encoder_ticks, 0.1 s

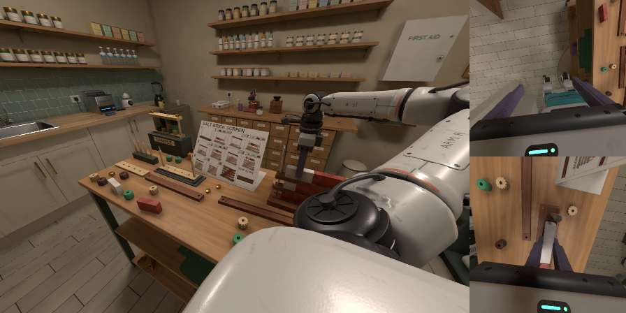R joints 58 136 -70 101 -69 83 -32, 117 -645 181, 0 0 -100, 0 -100 0, 25. L joints 162 10 -126 67 -21 108 -135, 363 85 492, 0 0 -100, 0 -100 0, 128. Torso joints 389. Base. Head -63 29. Camera 111 -81 525, 40 -78 -48, -89 -45 0
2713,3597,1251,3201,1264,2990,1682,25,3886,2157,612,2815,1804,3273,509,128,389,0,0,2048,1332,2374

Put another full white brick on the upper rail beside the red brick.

2713,3596,1250,3201,1263,2988,1682,58,3885,2157,612,2814,1804,3273,509,128,388,0,0,2048,1332,2374
